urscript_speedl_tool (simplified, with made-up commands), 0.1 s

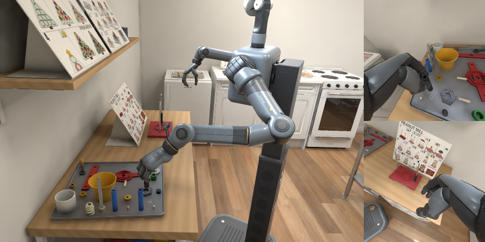R 79 467 1708, 21 94 -27, -98 21 -4, 40, tips 17 18 124, 26 75 125, 6 75 124, -15 75 121. L -117 591 850, -25 93 28, 76 1 65, 11, tips 17 -34 123, 25 -63 124, 6 -60 125, -13 -56 121. Base. Camera 739, 1 40 92, 100 -3 0

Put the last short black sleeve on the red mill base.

right: speedl(in_tool([0.000, 0.000, 0.000, 0.00, 0.00, 0.00]), a=5)
right: rq_move(149)
right: set_thumb([0.000, 0.000, 0.000])
right: set_index([0.000, 0.000, 0.000])
right: set_middle([0.000, 0.000, 0.000])
right: set_ring([0.000, 0.000, 0.000])
left: speedl(in_tool([0.261, 0.001, -0.046, -0.07, 0.03, 0.32]), a=5)
left: rq_move(255)
left: set_thumb([0.000, 0.000, 0.000])
left: set_index([0.000, 0.000, 0.000])
left: set_middle([0.000, 0.000, 0.000])
left: set_ring([0.000, 0.000, 0.000])
set_base([0.000, 0.000, 0.00])
